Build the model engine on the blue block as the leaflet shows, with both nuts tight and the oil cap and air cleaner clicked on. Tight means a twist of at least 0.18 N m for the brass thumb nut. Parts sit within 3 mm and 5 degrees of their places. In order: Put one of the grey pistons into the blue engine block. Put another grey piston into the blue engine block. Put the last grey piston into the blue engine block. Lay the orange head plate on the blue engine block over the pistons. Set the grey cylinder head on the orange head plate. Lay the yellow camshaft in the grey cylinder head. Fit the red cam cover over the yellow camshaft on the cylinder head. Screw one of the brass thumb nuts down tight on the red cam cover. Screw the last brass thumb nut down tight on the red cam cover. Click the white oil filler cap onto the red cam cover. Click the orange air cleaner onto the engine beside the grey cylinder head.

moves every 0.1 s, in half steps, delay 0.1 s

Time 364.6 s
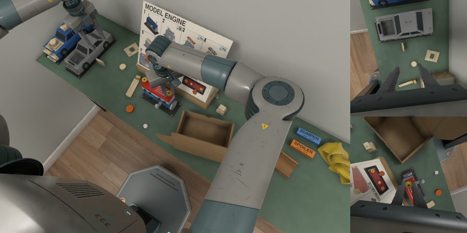C569 R480675342500600500408500462023e545593289 L396665408500600500557500582064e333595350

R500512496
R500508498500500500500
hold
R500500496
hold
hold
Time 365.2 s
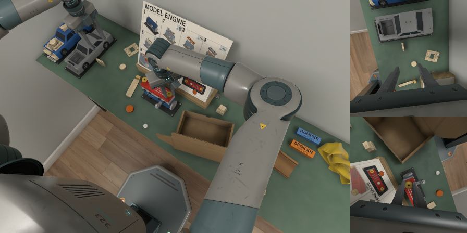C569 R480677343500600500408500462023e545594289 L396665408500600500557500582064e333595350

R500500496500546500500
R502500496500594500500
R502500496500630500500
R502498496500640500500
R502498496500642500500
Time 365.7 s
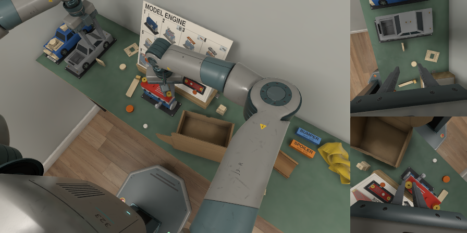C569 R480677343501600500401501515023e545595289 L396665408500600500557500582064e333595350

R502498496502640500500
R502500496502640500500e500500500
R502500496502640500500
R500500496500640500500
R500498496502640500500
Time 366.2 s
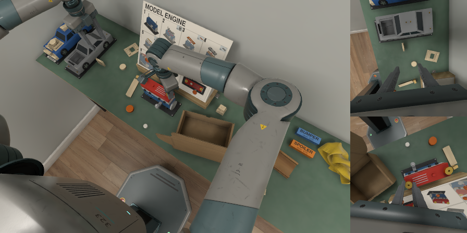C569 R480677342500600500466500594023e545595289 L396665408500600500557500582064e333595350

R500498496502640500500
R500498496502640500500
R500498496500640500500
R500500496500640500500
R500498496500640500500
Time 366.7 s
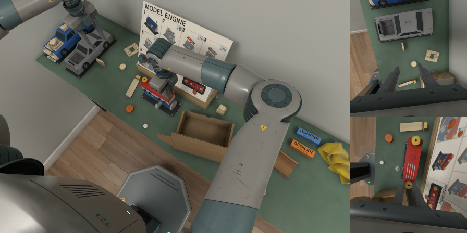C569 R480677342500600500566500576023e546596289 L396665408500600500557500582064e333595350

R500498496500640498500
R500498496500640498500
R500498496500640498500e491500505
R500498496500640498500
R500498498500640498500
